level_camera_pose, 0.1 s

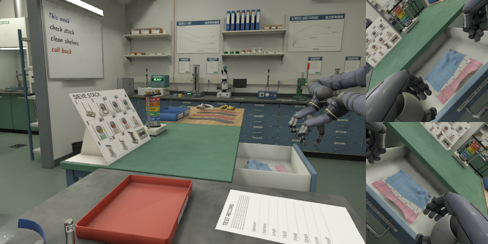R 602 273 1240, 0 100 0, -100 0 5, 41, tips 15 19 124, 21 74 125, 4 74 125, -12 75 121, -27 77 109. L 552 274 1044, -4 100 2, 89 4 -46, 24, tips 15 -27 125, 21 -67 126, 4 -66 126, -12 -68 121, -28 -69 109. Base. Camera 1150, 0 18 98, 100 -1 0
R650568560500600500400500505041t500500500i500500500m500500500r500500500l500500500 L638568511496600502589504454024t500500500i500500500m500500500r500500500l500500500 B500500500

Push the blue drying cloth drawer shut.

L639569511491600504589510455015t500495500i500505500m500506500r500505500l500505500
